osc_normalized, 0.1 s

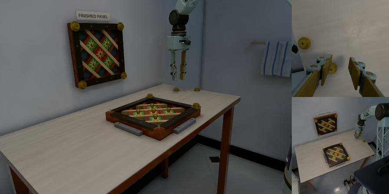R 767 -187 106, -2 2 -100, 35 94 1, 46. Base. Camera 92 876 359, 64 -71 -29, -75 -66 -3

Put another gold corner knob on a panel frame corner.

[0.068, -0.069, -0.036, -0.014, -0.007, 0.147, 0.48, 0.000, 0.000, 0.000]
